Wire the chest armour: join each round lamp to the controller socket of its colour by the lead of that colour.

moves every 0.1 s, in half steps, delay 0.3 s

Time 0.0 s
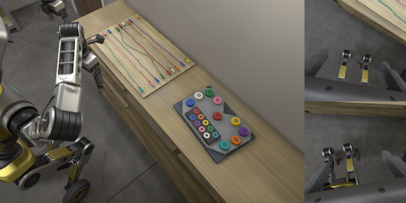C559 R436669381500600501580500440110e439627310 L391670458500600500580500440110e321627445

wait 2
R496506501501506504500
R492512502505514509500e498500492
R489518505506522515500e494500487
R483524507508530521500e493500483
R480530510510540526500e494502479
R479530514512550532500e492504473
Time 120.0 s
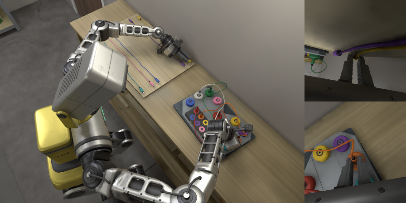C559 R584717333558581513522500402010e520656264 L545725449575552459548500587011e432686466

hold
R500502500501500502500
R498498499e498494501 L501498496
R491490498e495488497 L499482488502502501500
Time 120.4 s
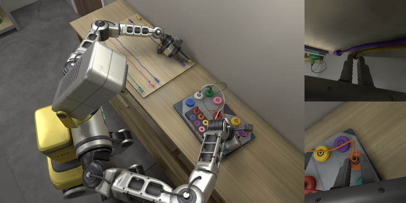C559 R584717333558581513522500402019e520656264 L545725449575552459548500588011e433686466

R484478496 L495466476508508498500
R479466494 L490458465517518495500
R483456491502500501500 L488460451527530492500
R492444488506500505500 L487462441535536492500
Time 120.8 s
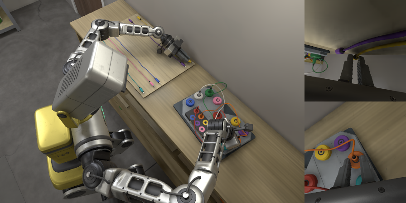C559 R583714333557581513522500403019e519654263 L545721446574553458550498586011e432684466

R510444485507500508504 L488466433539540491500
R531450485507502510500 L487468427538540489500
R547458484509502510500 L488470424538540489500
R553464482509502510500 L489470420540540488500
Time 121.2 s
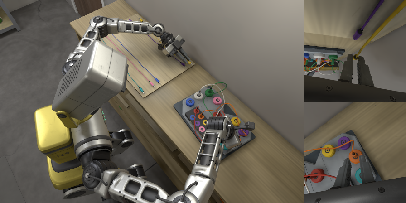C559 R581703330555582516522504403022e516652259 L542713434566559454569475568011e433680466

R553470480509500510500e507500517 L490470417541540490500
R549472483509500508500 L491472413541538490500
R545474484507502504500 L492472411541538490500e544458479
R538478487505502503500 L493472406541538490500e548454473
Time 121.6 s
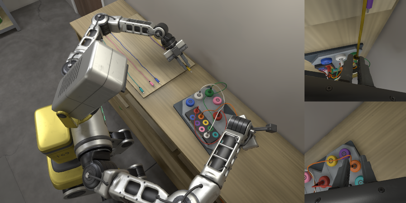C559 R592695326548585521520512403023e517652261 L539707417558568455581453534011e439675464

R528484488 L496472403541538490500e556454465
R519488492 L497474399541538490500e562452455
R511494495500500500500 L500472394541536490500e565446443
L503470389541536490500
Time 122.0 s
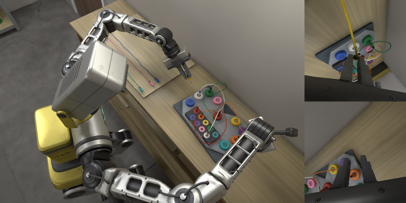C559 R600690323546586524519517403023e519652265 L538701397552577462581442494011e449665458

L508470385541536492500
R500502500 L512472384541534492500
L513474381541534492500
L515476381541534492500
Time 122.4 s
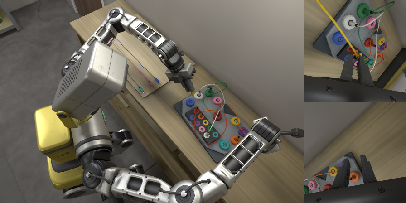C559 R601690323545586524519517403023e519653266 L539694374548583473570445455011e465654443

L521480381539532493500
L530484383538530493500
L540500415538530495500
L551526476540532494500
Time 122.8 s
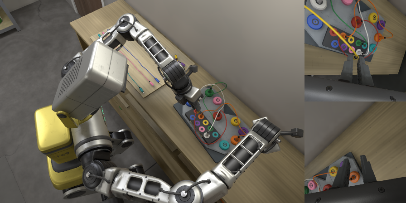C559 R601690323546586524519517403023e519653266 L542689348548587488553461425011e477645416

L552548535538532495500
L537562568536530496500e508516519
L518566570530526497500
L508564554521516500500
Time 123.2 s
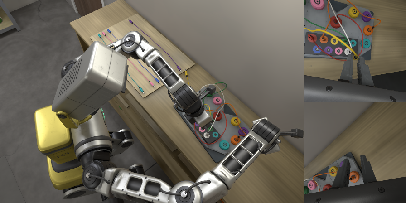C559 R601690323546586524519517403023e519653266 L552694341549587502532484407011e482647398

L503556532511508501500
L502542514
L500524506
L501510502500500500500
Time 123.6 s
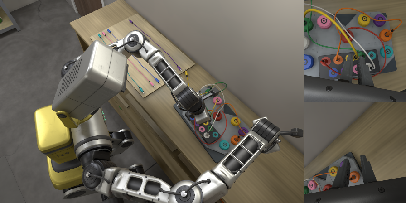C559 R601690323546586524519517403023e519653266 L555707353551585509519500402011e483651404

L500502500
hold
hold
hold
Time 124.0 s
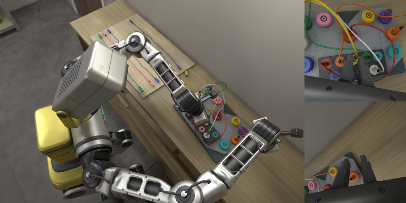C559 R601690323546586524519517403023e519653266 L555710353551585510518500402011e484652405

hold
L498496499
hold
hold
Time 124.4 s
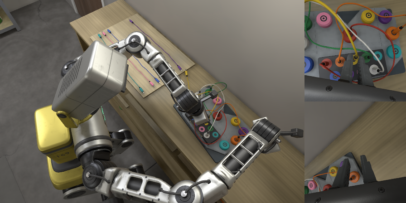C559 R601690323546586524519517403023e519653266 L555710353551585510518500402011e484652405

hold
hold
hold
hold
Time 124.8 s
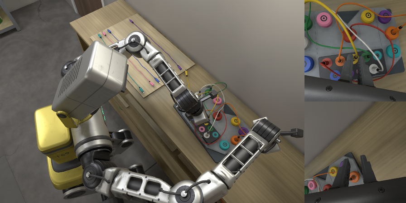C559 R601690323546586524519517403023e519653266 L555710353551585510518500402011e483652405

hold
hold
hold
hold
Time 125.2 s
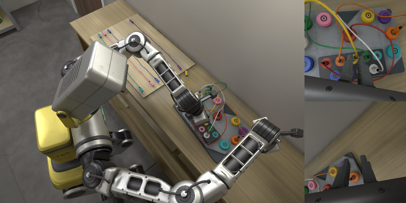C559 R601690323546586524519517403023e519653266 L555710353551585510518500402011e483652405

hold
L498506501
L496512501
L498514501
